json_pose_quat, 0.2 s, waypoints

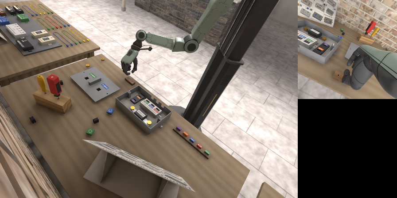R 566 115 85, -14 14 -98, 71 70 0, 5, tips 22 39 129, 24 74 131, 8 52 90, -13 48 79. Base. Camera 585 1077 835, -14 -69 -71, -99 2 17
{"arm": {"position": [0.566, 0.115, 0.085], "rotation": [0.093, -0.383, -0.918, -0.038], "gripper": 0.005, "thumb": [0.022, 0.039, 0.129], "index": [0.024, 0.074, 0.131], "middle": [0.008, 0.052, 0.090], "ring": [-0.013, 0.048, 0.079]}, "base": [0.000, 0.000, 0.000]}

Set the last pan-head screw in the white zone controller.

{"arm": {"position": [0.583, 0.088, 0.068], "rotation": [0.107, -0.378, -0.919, -0.045], "thumb": [0.023, 0.039, 0.129]}}
